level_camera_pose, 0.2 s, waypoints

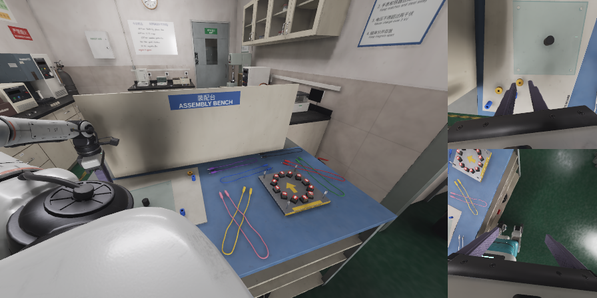R 311 50 -65, 0 100 0, 59 0 -81, 128. L -493 470 462, -1 100 -1, 52 0 -85, 33. Base. Head 54 32. Camera 574, 0 53 85, 100 0 0
R578512234500600500559500419128 L377618365499600499552500415033 B500500500 E500500

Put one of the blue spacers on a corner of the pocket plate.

L359625365500600501572501431033 E497500
